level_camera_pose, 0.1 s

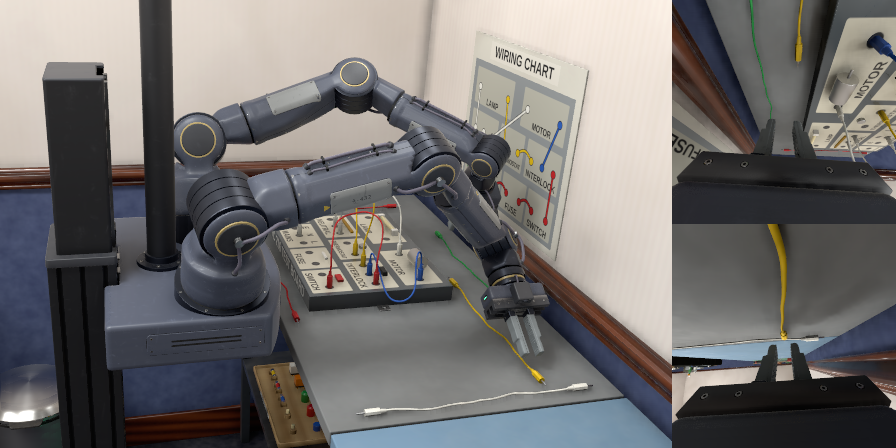R 389 709 1223, 22 57 -79, 96 0 26, 19. L 307 624 1604, -9 85 51, -98 0 -17, 24. Base. Camera 750, 2 37 93, 100 -6 0
R597677556522557421596500526019 L577656651491585551402500483024 B500500500

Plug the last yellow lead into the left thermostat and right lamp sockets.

R599679550521557421597500526019
